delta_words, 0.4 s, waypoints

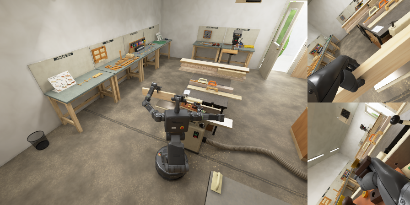R 613 1279 1715, -65 -20 73, 75 -4 66, 0, tips 13 47 120, 21 45 124, 4 46 124, -13 46 121, -27 48 108. L 65 1188 1886, 4 100 8, -45 9 -89, 24, tips 16 -27 124, 23 -66 126, 3 -65 126, -14 -65 121, -28 -65 109. Base. Camera 2289, -1 59 80, 100 1 0

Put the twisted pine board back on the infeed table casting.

R left 86 up 1 away 61 tipnear 1 tipright 2t510540470i496475484m502487491r500500500l500501500 L left 1 up 3 tipaway 0 close 15t505449469i497532486m501516492r501505498l501501500 B500500500
